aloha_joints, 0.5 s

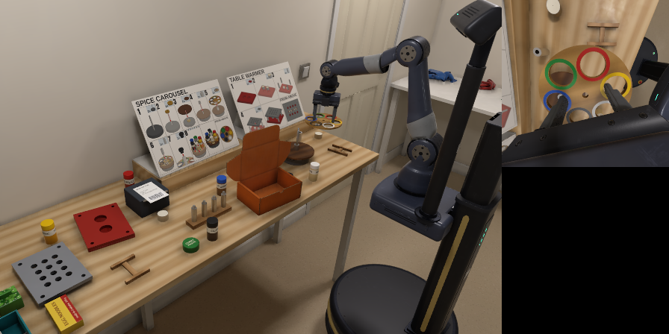R joints -6 27 82 -1 72 -113, 504 42 195, 0 -1 -100, -88 -48 1, 71. Torso joints 519. Base. Camera -407 1464 902, 59 -63 -50, -71 -70 5
[-0.100, 0.463, 1.428, -0.012, 1.251, -1.968, 0.64, 0.519, 0.000, 0.000, 0.000]

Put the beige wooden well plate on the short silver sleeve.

[-0.264, 0.530, 1.300, -0.009, 1.313, -2.508, 0.54, 0.519, 0.000, 0.000, 0.000]
